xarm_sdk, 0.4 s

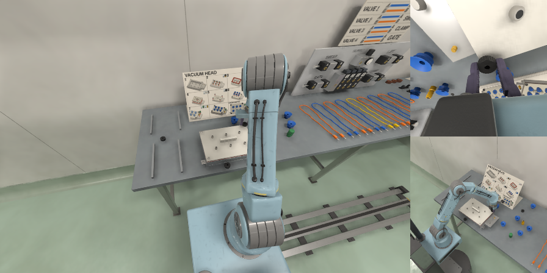R 536 -194 80, 1 0 -100, 21 98 0, 29. Base. Camera 16 168 624, 65 -14 -75, -21 -98 0
arm.set_servo_cartesian([536.3, -194.5, 80.1, -179.8, 0.4, 167.9])
arm.set_gripper_position(338)
base.move(0.0, 0.0, 0.0)

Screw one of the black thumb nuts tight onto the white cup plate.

arm.set_servo_cartesian([536.3, -193.5, 78.1, -180.0, 0.2, 168.2])
arm.set_gripper_position(458)
